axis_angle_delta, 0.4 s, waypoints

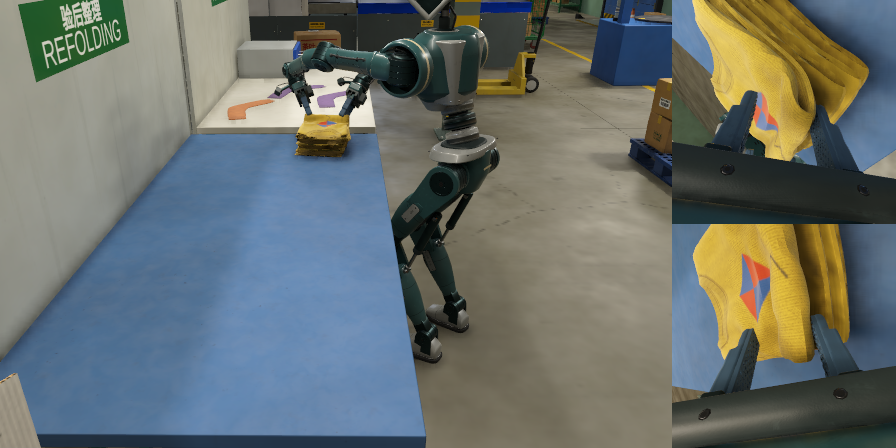R 381 93 902, 6 70 -72, 39 -68 -62, 50. L 488 162 905, -65 28 -71, 40 -67 -63, 50. Base. Camera -905 1803 1477, 55 -71 -43, -79 -61 -1

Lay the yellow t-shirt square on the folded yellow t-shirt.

right position: 2.1 -3.4 1.1; rotation: -0.87 -0.50 0.00 8.2
left position: 2.0 -3.4 1.1; rotation: -0.87 -0.50 0.00 8.2
base: 0.0 0.0 0.0
